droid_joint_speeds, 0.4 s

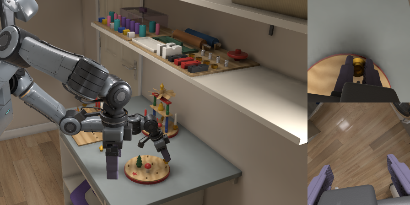R joints 141 -7 133 76 74 57 -147, 541 -374 503, 0 0 -100, 0 -100 0, 94. L joints 41 3 4 52 0 -68 0, 735 310 87, 43 4 -90, 9 -100 0, 20. Torso joints 608. Base. Camera 617 -1176 1043, 3 91 -41, 100 -1 4

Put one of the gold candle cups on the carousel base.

[0.00, 0.00, 0.00, 0.00, 0.00, 0.00, 0.00, 0.00, 0.00, 0.01, -0.05, -0.09, 0.03, 0.09, 0.01, 0.82, 0.000, 0.000, 0.000, 0.000]
